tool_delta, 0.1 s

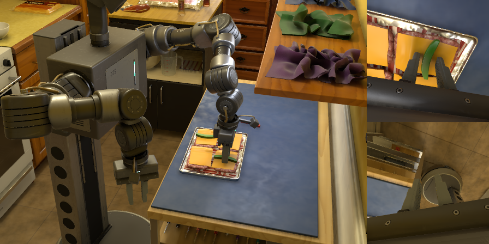R -116 802 945, 0 100 0, -96 0 -29, 26. L 153 871 1244, 0 100 0, -22 0 -97, 30. Base. Camera 916, 1 51 86, 100 -1 0

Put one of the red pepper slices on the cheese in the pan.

R500500500 L501498487500500500540 B500500500
